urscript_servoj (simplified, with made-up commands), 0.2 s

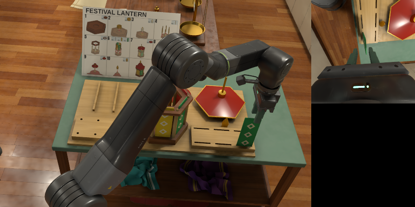R joints 20 52 50 0 78 42, 649 -283 200, 0 0 -100, 88 47 0, 34. Torso joints 441. Base. Camera -237 -355 1039, 63 32 -71, 51 -86 6
servoj([0.3484, 0.9015, 0.8758, 0.0016, 1.3613, 0.7324])
rq_move(176)
set_torso([0.441])
set_base([0.000, 0.000, 0.0000])

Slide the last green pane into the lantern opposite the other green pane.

servoj([0.3472, 0.9075, 0.8880, 0.0017, 1.3433, 0.7337])
set_base([0.000, 0.000, 0.0001])
